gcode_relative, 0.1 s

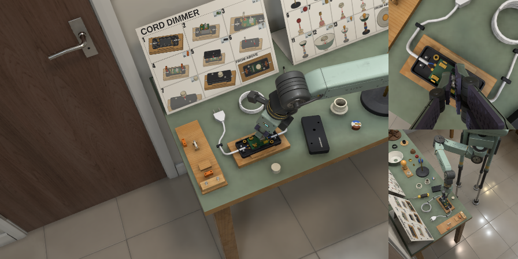R 627 -225 77, 33 -8 -94, -25 -97 0, 5. Base. Camera 437 365 966, 35 -48 -80, -91 -40 -15

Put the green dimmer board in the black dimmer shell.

G91 G1 X0.5 Y-0.2 Z-2.0 A0.0 B0.0 C0.0 S0.5
